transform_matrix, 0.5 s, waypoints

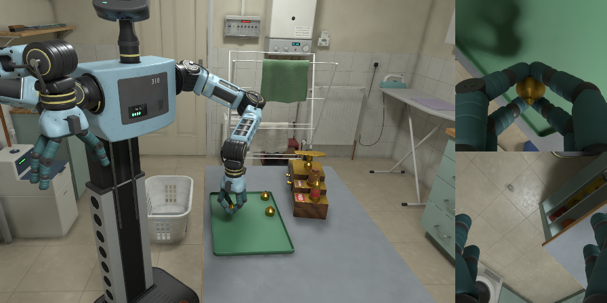R 327 -374 392, 0 0 -100, 0 100 0, 112, tips 19 -66 131, 19 66 131, -19 66 131, -19 -66 131. L 404 108 76, 1 0 -100, 98 18 0, 0, tips 19 5 130, 19 -8 130, -19 -7 130, -19 6 130. Base. Camera 936 -655 707, -54 74 -41, 80 60 4
right matrix: -1.000 0.000 -0.003 0.327 0.000 1.000 0.004 -0.374 0.003 0.004 -1.000 0.392; gripper: 0.112; thumb: 0.019 -0.066 0.131; index: 0.019 0.066 0.131; middle: -0.019 0.066 0.131; ring: -0.019 -0.066 0.131
left matrix: -0.183 0.983 0.005 0.404 0.983 0.183 -0.001 0.108 -0.002 0.005 -1.000 0.076; gripper: 0.000; thumb: 0.019 0.005 0.130; index: 0.019 -0.008 0.130; middle: -0.019 -0.007 0.130; ring: -0.019 0.006 0.130
base: 0.000 0.000 0.000

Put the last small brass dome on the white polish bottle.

right matrix: -1.000 0.000 -0.002 0.327 0.000 1.000 0.001 -0.372 0.002 0.001 -1.000 0.393
left matrix: -0.161 0.987 0.002 0.415 0.987 0.161 -0.003 0.304 -0.003 0.001 -1.000 0.170; thumb: 0.019 -0.002 0.127; index: 0.019 0.003 0.125; middle: -0.019 0.004 0.125; ring: -0.019 -0.006 0.124
